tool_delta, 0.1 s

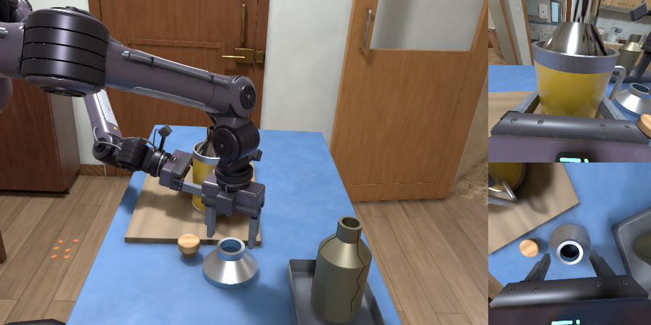R 2 526 704, 0 100 0, 93 0 -36, 76. L -44 530 924, 96 21 -16, -17 0 -99, 102. Base. Camera 613, 2 46 89, 100 -5 0

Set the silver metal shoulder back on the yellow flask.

R501500517500500500500 L500500500500500500490 B500500500
